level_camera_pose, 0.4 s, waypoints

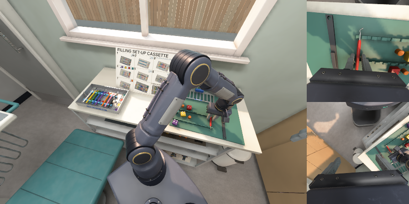R 449 312 67, 0 100 0, -62 0 78, 110. L 355 592 340, 1 100 4, -95 0 30, 22. Base. Head 52 52. Camera 621, 0 78 62, 100 0 0
R612578267500600500438500578110 L589648335501600504405500530022 B500500500 E500500

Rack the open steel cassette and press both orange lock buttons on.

L589648335501600504405500530007 E499500
